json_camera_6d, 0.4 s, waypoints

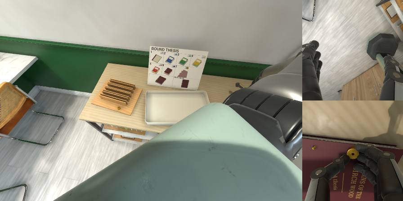R 633 12 841, 0 52 85, 79 -53 32, 13, tips 0 -15 144, 23 14 146, 0 16 147, -23 8 144. L -669 294 313, 0 53 85, 85 -45 27, 126, tips 0 76 145, 23 -74 147, 0 -74 147, -23 -74 147. Base. Head -32 58. Camera 1553, 0 -52 -85
{"right": {"position": [0.633, 0.012, 0.841], "rotation": [-0.618, -0.672, 0.409, 0.786, -0.529, 0.319], "gripper": 0.013, "thumb": [0.000, -0.015, 0.144], "index": [0.023, 0.014, 0.146], "middle": [0.000, 0.016, 0.147], "ring": [-0.023, 0.008, 0.144]}, "left": {"position": [-0.669, 0.294, 0.313], "rotation": [-0.523, -0.725, 0.448, 0.852, -0.445, 0.274], "gripper": 0.126, "thumb": [0.000, 0.076, 0.145], "index": [0.023, -0.074, 0.147], "middle": [0.000, -0.074, 0.147], "ring": [-0.023, -0.074, 0.147]}, "base": [0.000, 0.000, 0.000], "head": [-0.551, 1.017]}

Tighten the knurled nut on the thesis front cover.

{"right": {"position": [0.633, 0.010, 0.840], "rotation": [-0.635, -0.660, 0.401, 0.773, -0.542, 0.330], "gripper": 0.000, "thumb": [0.000, -0.014, 0.143], "index": [0.023, 0.014, 0.146], "middle": [0.000, 0.015, 0.146], "ring": [-0.023, 0.008, 0.144]}, "left": {"position": [-0.670, 0.294, 0.313], "rotation": [-0.523, -0.725, 0.448, 0.852, -0.446, 0.273], "gripper": 0.126, "thumb": [0.000, 0.076, 0.145], "index": [0.023, -0.074, 0.147], "middle": [0.000, -0.074, 0.147], "ring": [-0.023, -0.074, 0.147]}, "base": [0.000, 0.000, 0.000], "head": [-0.549, 1.017]}
